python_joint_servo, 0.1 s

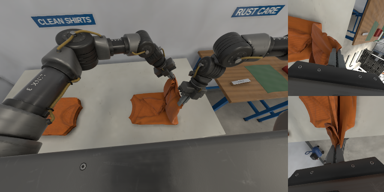R joints 101 50 -106 135 -62 14 -5, 345 -216 273, -21 31 -93, -1 -95 -32, 4. L joints 90 -8 -100 70 -42 11 -8, 532 -215 270, -1 -62 -78, -1 -78 62, 3. Torso joints 854. Base. Head -5 58. Camera 119 -6 736, 53 -5 -85, -9 -100 0
right.servo_j([1.757, 0.866, -1.843, 2.357, -1.090, 0.239, -0.083])
right.gripper.move(0.004)
left.servo_j([1.563, -0.137, -1.750, 1.217, -0.734, 0.187, -0.146])
left.gripper.move(0.003)
torso.move(0.854)
base.move(0.000, 0.000, 0.000)
head.move(-0.088, 1.013)

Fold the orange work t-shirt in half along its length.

right.servo_j([1.786, 0.975, -1.841, 2.339, -1.122, 0.323, -0.194])
right.gripper.move(0.002)
left.servo_j([1.551, -0.187, -1.727, 1.161, -0.704, 0.183, -0.149])
left.gripper.move(0.002)
